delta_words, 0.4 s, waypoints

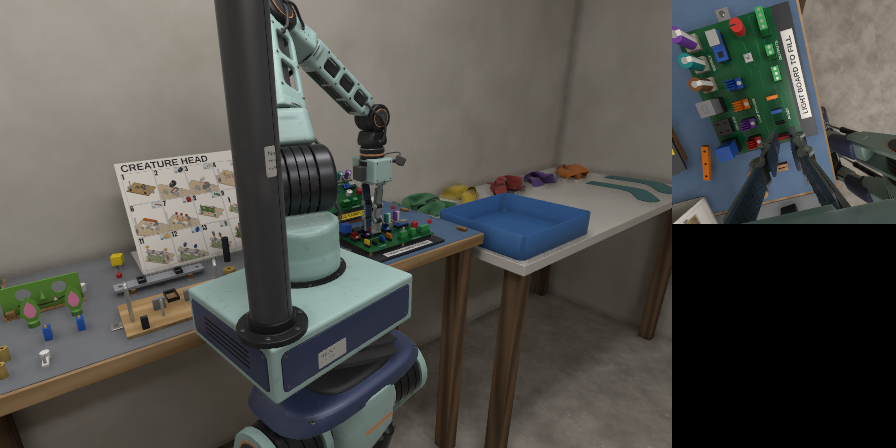R 86 365 1041, 0 100 -1, 56 -1 -83, 18. Base. Camera 448, -1 33 94, 100 3 0

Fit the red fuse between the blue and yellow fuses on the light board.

R right 6 down 18 away 9 tipaway 1 close 17 B500500500
